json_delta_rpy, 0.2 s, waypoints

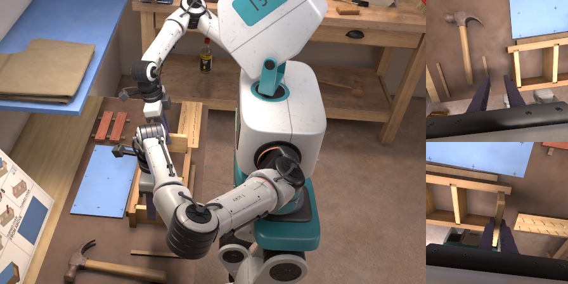R 352 -131 976, -26 1 -97, -2 -100 0, 14. L 358 189 1000, 0 0 -100, -2 -100 0, 36. Base. Camera 235 1003 1974, -2 -75 -66, -100 -3 6

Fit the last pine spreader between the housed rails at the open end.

{"right": {"position": {"x": -0.2, "y": 0.1, "z": -6.6}, "grip": 0.00}, "left": {"position": {"x": 0.0, "y": -0.2, "z": 0.1}, "rotation": {"roll": -0.1, "pitch": -0.1, "yaw": 0.0}}, "base": {"forward": -0.1, "left": 0.0, "turn_left": 0.0}}
